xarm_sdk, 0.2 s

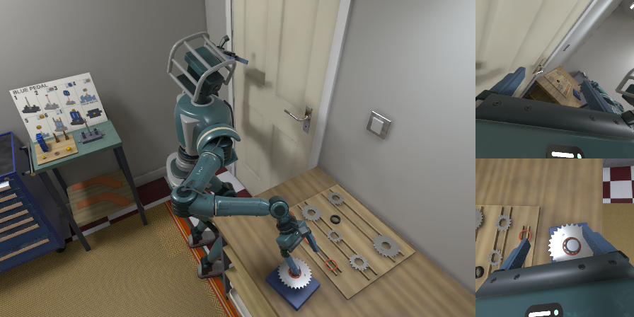R 224 -691 141, 32 -54 -77, -86 -51 0, 103. L 285 310 409, 60 -80 -7, -71 -57 42, 110. Base. Camera -132 -1156 1063, 20 73 -66, 96 -27 -1
right.set_servo_cartesian([224.5, -691.3, 141.4, 179.8, -39.3, -59.0])
right.set_gripper_position(796)
left.set_servo_cartesian([285.2, 310.1, 409.3, 99.3, -64.8, 28.3])
left.set_gripper_position(850)
base.move(0.0, 0.0, 0.0)

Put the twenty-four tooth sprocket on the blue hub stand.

right.set_servo_cartesian([276.6, -686.8, 136.3, 179.8, -40.3, -56.0])
left.set_servo_cartesian([285.6, 309.8, 409.3, 99.4, -64.8, 28.3])
base.move(-0.1, 0.0, 0.0)
